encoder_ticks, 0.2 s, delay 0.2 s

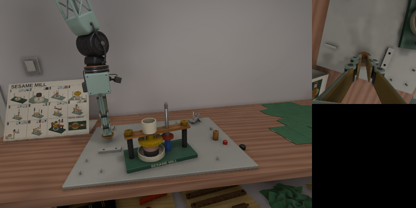R joints 37 36 122 0 22 43, 540 -385 70, 0 0 -100, -98 -18 0, 15. Torso joints 160. Base. Camera -128 -547 372, 95 -7 -30, -10 -99 -6
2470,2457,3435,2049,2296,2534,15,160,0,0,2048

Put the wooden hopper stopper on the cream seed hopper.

2527,2396,3414,2051,2383,2476,11,160,0,0,2048
